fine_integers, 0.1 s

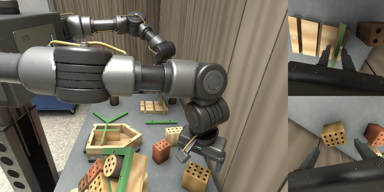R 714 -225 967, 11 20 -97, -90 45 -1, 95. L 602 236 895, 0 0 -100, 99 15 0, 30. Base. Camera 590 -610 1392, -10 87 -48, 99 12 1
71429,-22505,96749,-15497,24998,1663,9500,60216,23632,89508,-20480,-23808,56,3011,0,0,0

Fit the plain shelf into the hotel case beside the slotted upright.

71424,-22541,96734,-15495,24994,1661,9500,60139,23613,89087,-20469,-23822,71,11,16,0,-1
